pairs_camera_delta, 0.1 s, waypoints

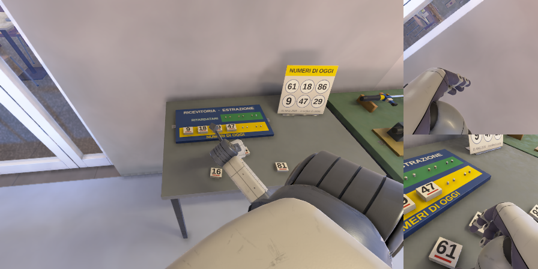R 121 72 805, -20 31 93, 88 -35 31, 40, tips 15 9 124, 15 84 125, 6 43 74, -10 40 66, -22 39 59. L -341 -114 261, 62 -65 44, 79 48 -38, 96, tips 15 12 123, 21 -106 124, 4 -106 125, -13 -107 122, -28 -104 102. Base. Head -40 48. Camera 712, 0 -67 -74

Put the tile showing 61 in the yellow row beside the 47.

R: position x=+0 y=+0 z=+3 rotation rx=+0.1 ry=+0.2 rz=+0.4 grip=-1 thumb thumb_x=+0 thumb_y=+2 thumb_z=+0 index index_x=+0 index_y=-2 index_z=+0 middle middle_x=+0 middle_y=+0 middle_z=+0 ring ring_x=+0 ring_y=+0 ring_z=-1 little little_x=+0 little_y=+0 little_z=+0 | L: position x=-1 y=+0 z=+0 | base forward=+0 left=+0 turn_left=+0.0
